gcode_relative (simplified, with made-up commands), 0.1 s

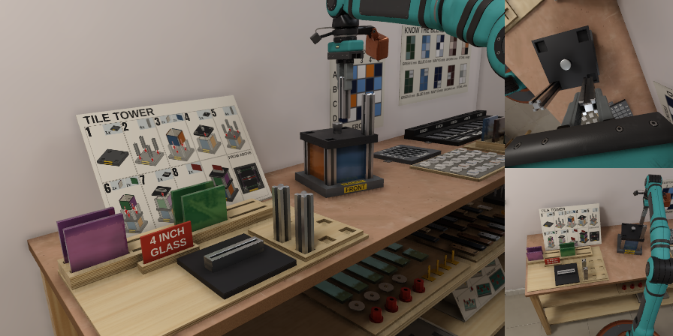R 743 -52 272, 0 1 -100, 99 -11 0, 24. Base. Camera -189 709 371, 87 -42 -27, -45 -89 -5

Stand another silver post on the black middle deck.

G91 G1 X0.0 Y-0.5 Z-3.8 A0.0 B0.0 C0.0 S0.0
